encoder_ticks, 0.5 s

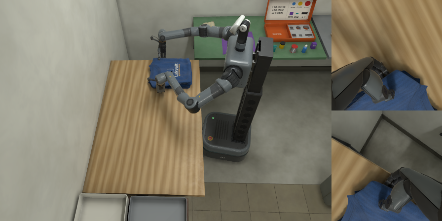R joints 56 42 -49 53 87 -80 101, 682 -234 51, -5 84 -54, 3 -54 -84, 39, tips 17 19 124, 26 74 125, 6 75 124, -15 75 121. L joints 49 45 -58 95 71 -68 161, 620 61 54, 27 -80 -54, 17 -52 84, 39, tips 17 -19 123, 26 -74 125, 6 -74 124, -15 -74 121. Torso joints 659. Base. Camera 167 1461 1758, 16 -56 -81, -97 -22 -5
2686,2522,1490,2651,3043,1139,3193,39,17,19,124,26,74,125,6,75,124,-15,75,121,2607,2561,1386,3125,2859,1280,3879,39,17,-19,123,26,-74,125,6,-74,124,-15,-74,121,659,0,0,2048

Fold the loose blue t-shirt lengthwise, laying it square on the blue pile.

2686,2521,1490,2651,3043,1139,3192,23,17,27,124,25,63,125,6,67,125,-14,64,121,2607,2561,1386,3125,2859,1280,3879,25,17,-25,123,26,-65,125,6,-65,124,-15,-65,121,659,0,0,2048
